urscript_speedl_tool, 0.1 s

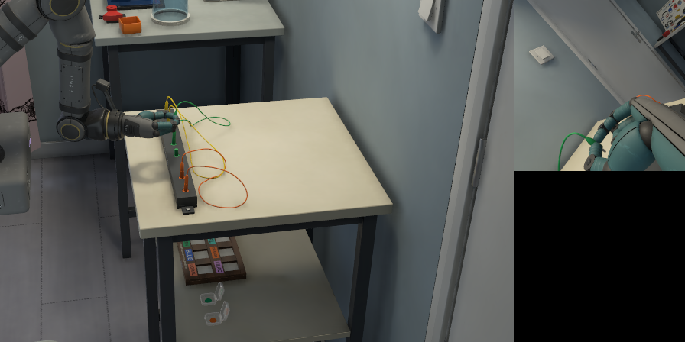R -143 848 1581, 85 0 53, 53 0 -85, 0, tips 14 31 91, 16 44 91, 5 38 52. Base. Camera 965, 1 52 85, 100 -3 0

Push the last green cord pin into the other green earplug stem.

speedl(in_tool([0.000, 0.000, 0.000, 0.00, 0.00, 0.00]), a=5)
rq_move(255)
set_thumb([0.000, 0.000, 0.000])
set_index([0.000, 0.000, 0.000])
set_middle([0.000, 0.000, 0.000])
set_base([0.000, 0.000, 0.00])
